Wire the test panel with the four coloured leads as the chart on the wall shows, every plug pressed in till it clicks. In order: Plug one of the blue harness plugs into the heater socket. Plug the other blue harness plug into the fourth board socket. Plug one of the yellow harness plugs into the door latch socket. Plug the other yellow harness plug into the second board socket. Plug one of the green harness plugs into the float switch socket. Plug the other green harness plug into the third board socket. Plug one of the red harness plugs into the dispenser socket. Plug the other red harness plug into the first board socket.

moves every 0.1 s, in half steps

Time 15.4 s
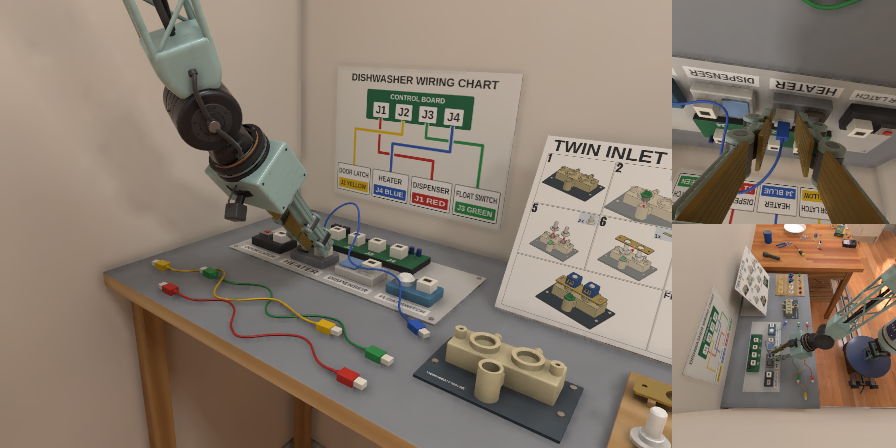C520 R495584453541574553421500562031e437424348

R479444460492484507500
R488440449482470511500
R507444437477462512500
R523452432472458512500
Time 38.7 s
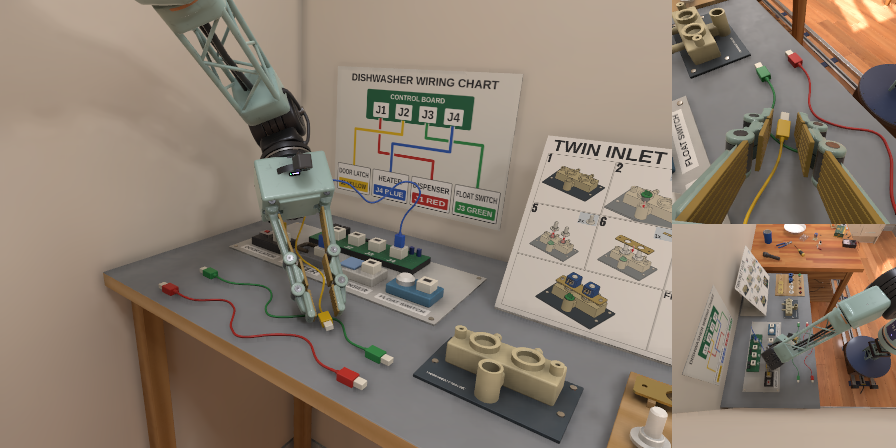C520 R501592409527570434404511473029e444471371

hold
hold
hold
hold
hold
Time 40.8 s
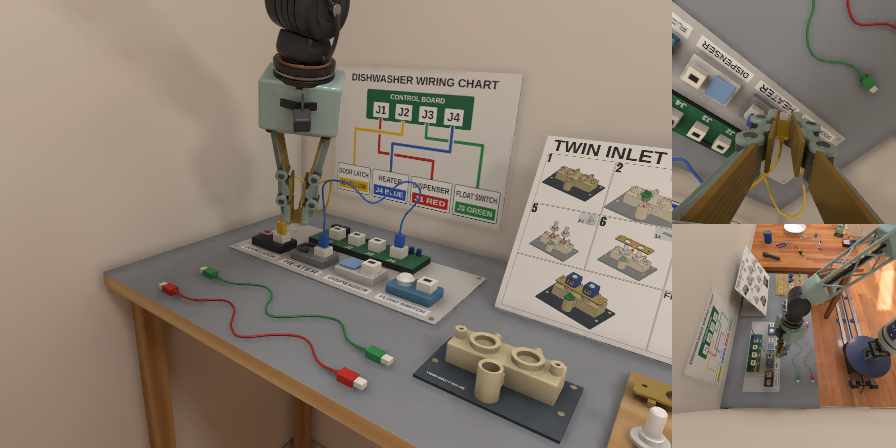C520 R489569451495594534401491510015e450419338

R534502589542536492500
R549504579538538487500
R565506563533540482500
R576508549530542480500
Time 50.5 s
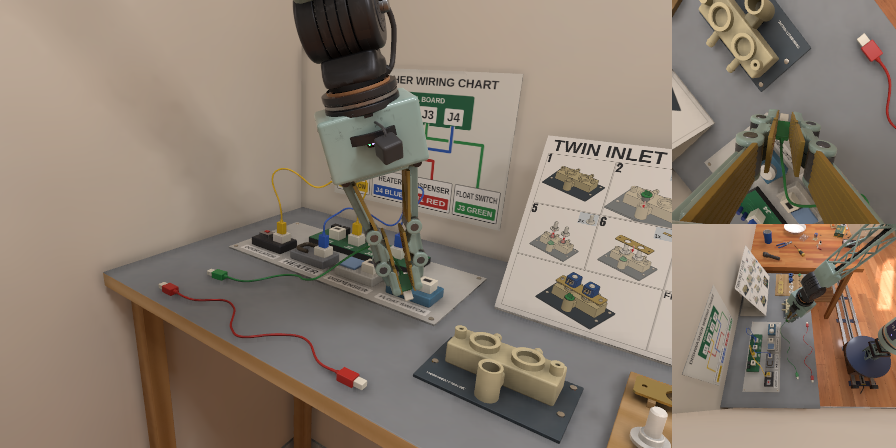C520 R529576401528595512404528498015e459411324

R522498534544530507500
R523496536543532506500
R520498537543532506500
R522500538541532505500
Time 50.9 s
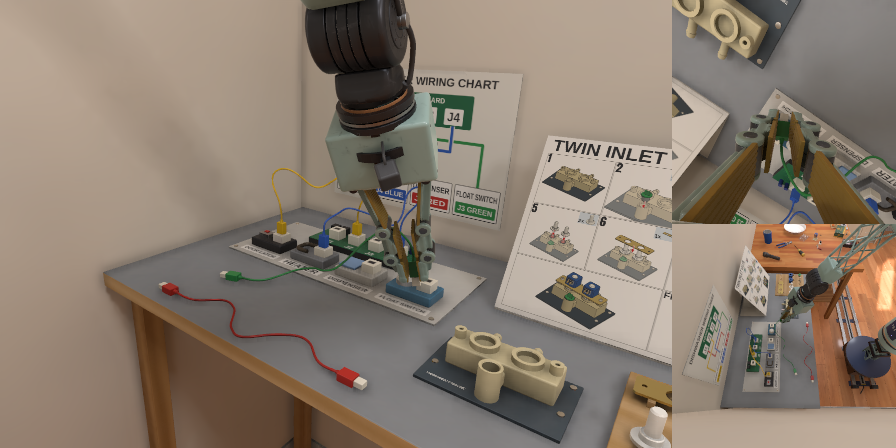C520 R533576409529590532406520528015e463410320

R522500538541534505500
R520502542539534504500
R520504542538532501500
R518510541535530499500
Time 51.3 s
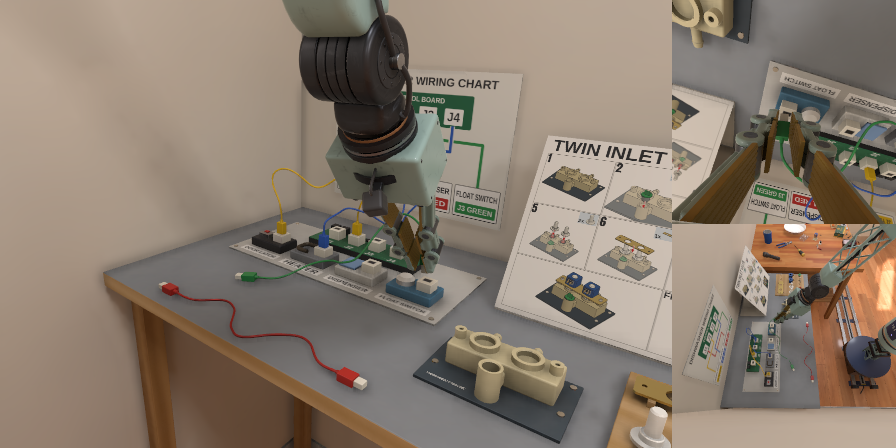C520 R538576417536580548416507553015e465412321

R515516534531526499500
R509520521519516499500
R503518506
hold
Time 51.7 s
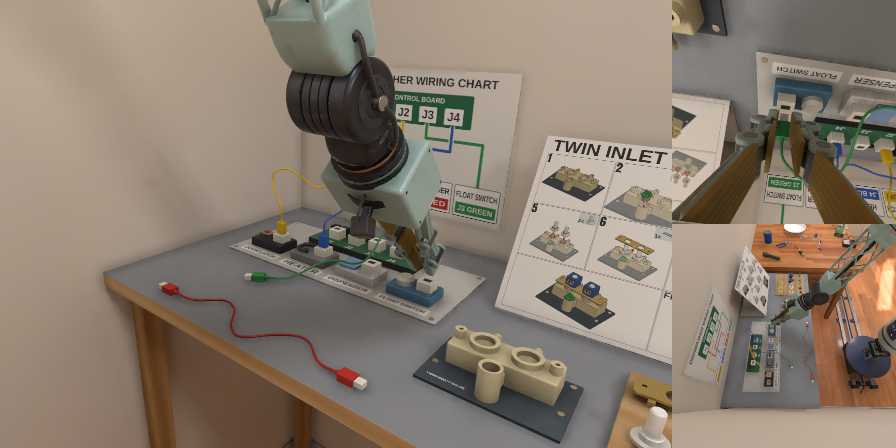C520 R539579421541575552421500561015e466417325

R500506500
hold
hold
hold
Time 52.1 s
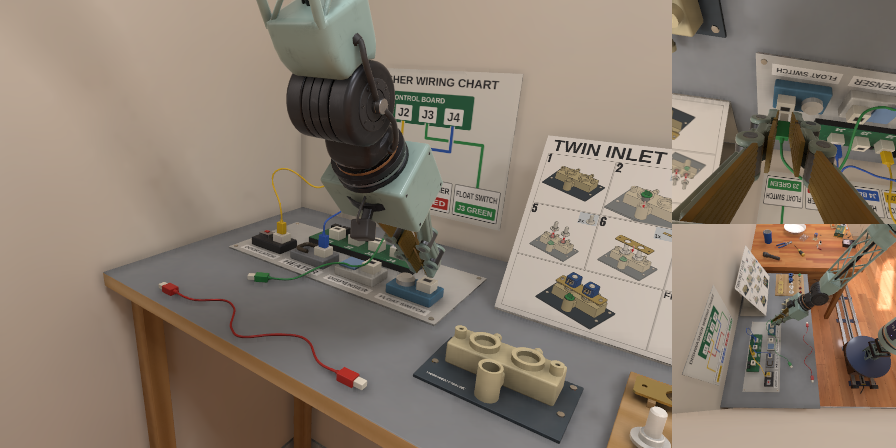C520 R539580421541575552421500561015e467417325

hold
R500508500
R500514500503502499500
R500516500
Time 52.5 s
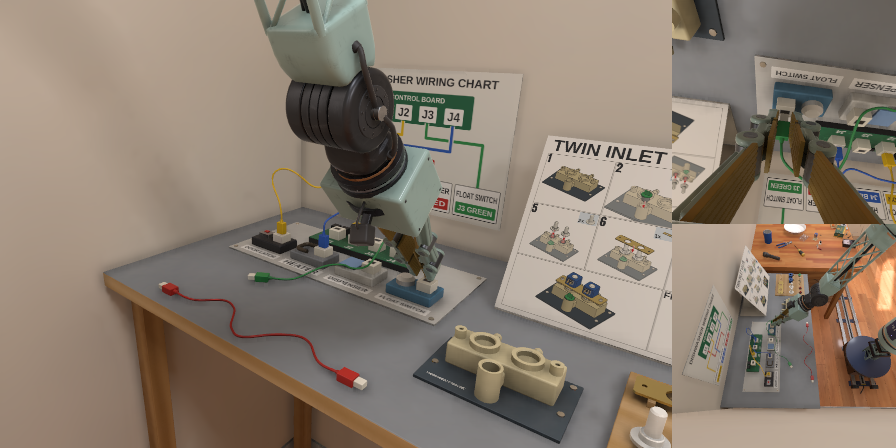C520 R539582421541574553421500562015e467418326

R498516499
R498516499
R500518500
R499520497
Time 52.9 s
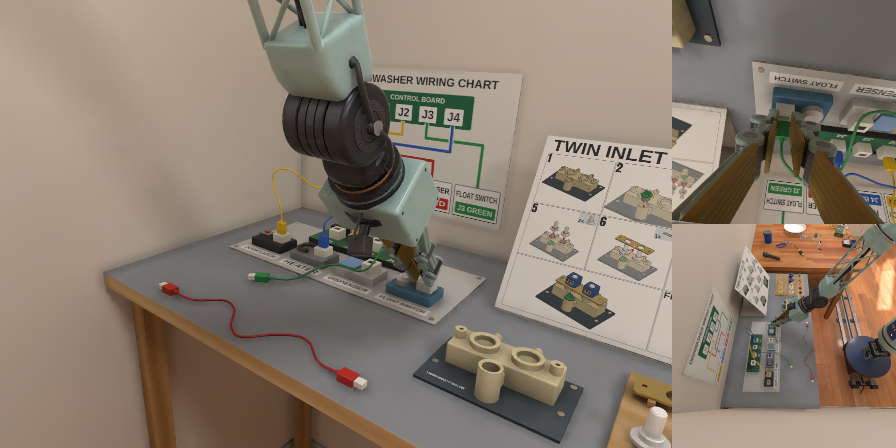C520 R539584421542573553421500562015e468420328

R500524500
R498524499
R500528500
R500522500496500502500
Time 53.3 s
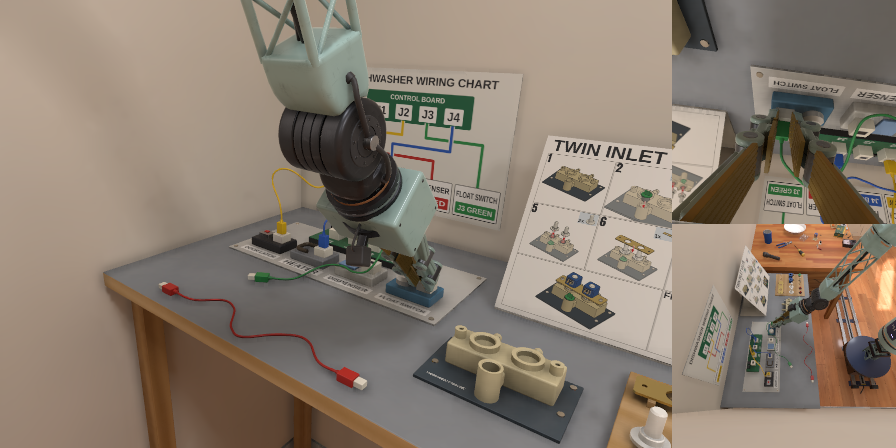C520 R539586421543572555422499562015e469422329

hold
hold
hold
R499512497
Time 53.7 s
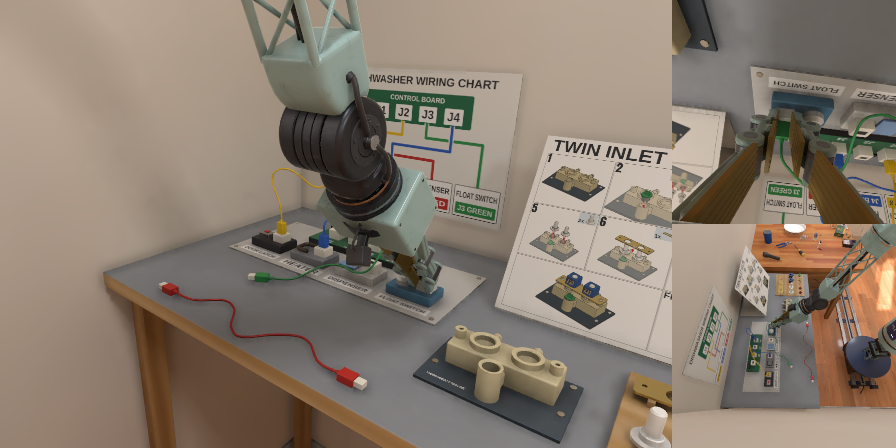C520 R539586421543572554422500562015e469422329

R501504498494500503515
R499502497496500502500
hold
hold
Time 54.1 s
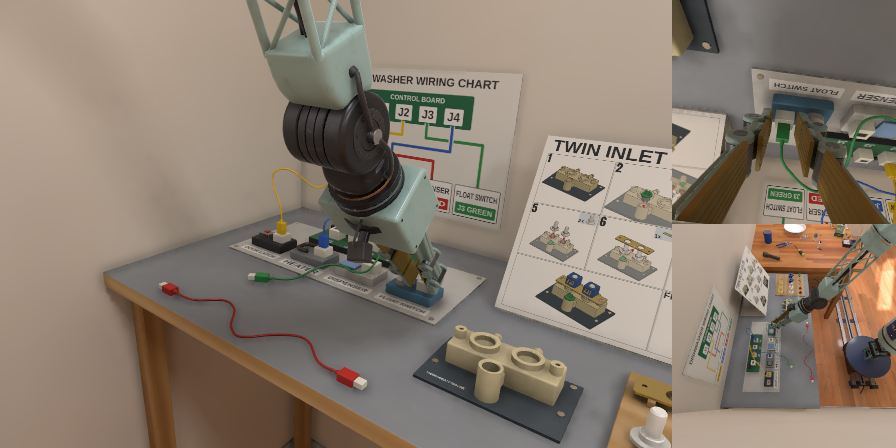C520 R539586421542574553422500562031e468422328

R498496499
R489480487
R477460475499502502500
R464442470498512515500
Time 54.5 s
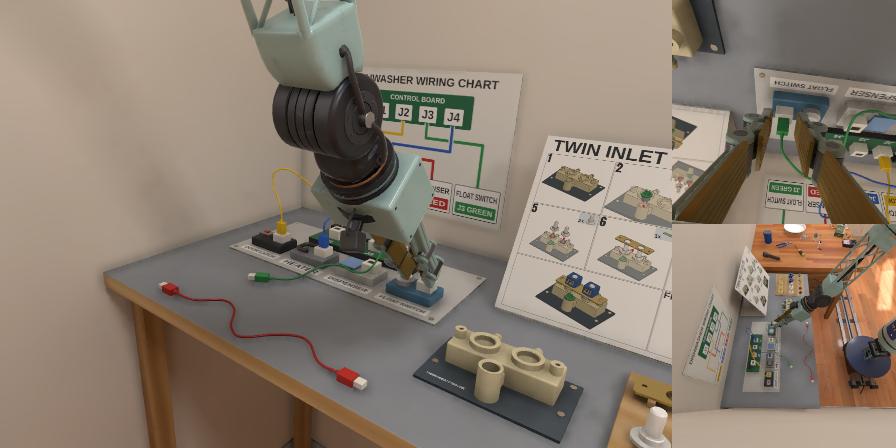C520 R536581417541575552423499563031e466417326

R453438473494522531500
R439440485492526542500
R426450504493528544500
R422470522490526545500
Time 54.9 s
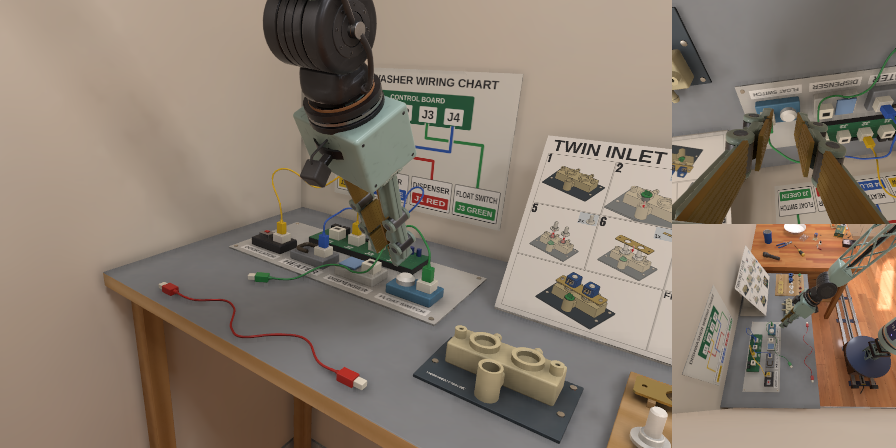C520 R523569415528586542439482577031e458405319

R422480538489524547500
R423488545490524550500
R424492548490522550500
R425492546491520548500
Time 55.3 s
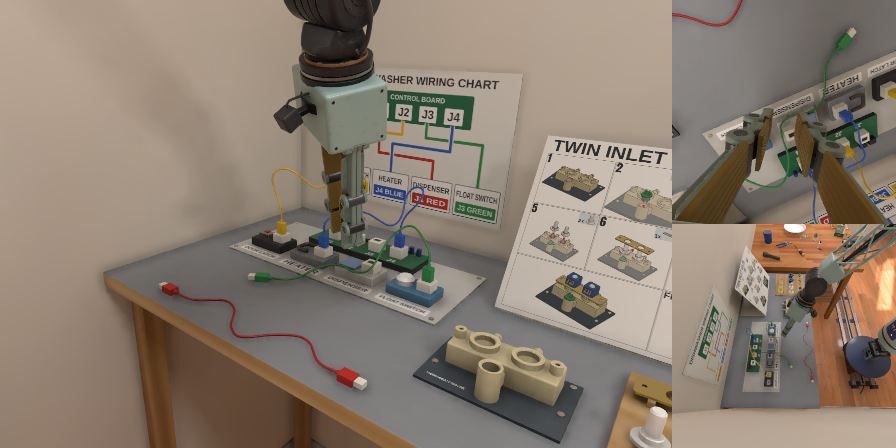C520 R507566424505595532462472588031e455407322

R427494546490520550500
R430494545490520550500
R432496546487518550500
R431504543486516552500
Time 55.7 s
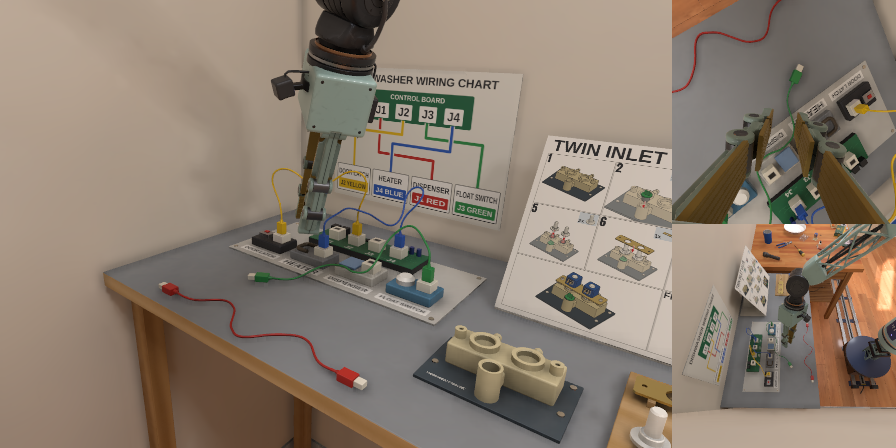C520 R492565433479595523486473595031e458416330

R434512543484514551500
R442530536484512551500
R450548531483512550500
R465562521481512549500
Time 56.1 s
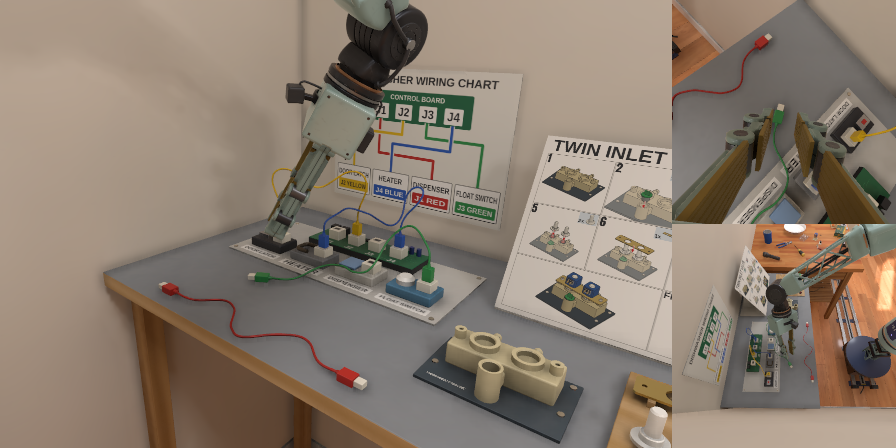C520 R481572440451586514502486599031e466435341

R473566514482510547500
R484562507485508542500
R490556506487506534500
R492542502493504524500
